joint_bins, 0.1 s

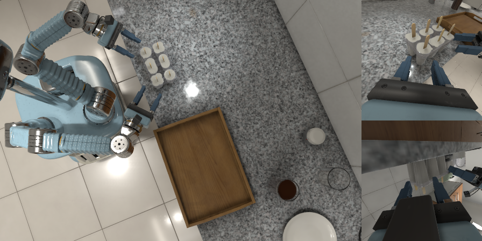R joints -67 55 -4 48 72 70 100, 173 441 959, -66 73 -18, -74 -67 0, 56. L joints 50 -69 -22 104 2 71 143, -10 445 969, 61 61 -50, 71 -71 0, 52. Torso joints 239. Camera 409 459 2004, -10 4 -99, 38 93 0

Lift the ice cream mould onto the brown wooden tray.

127 129 128 128 128 127 128 152 128 128 128 130 128 126 128 142 128
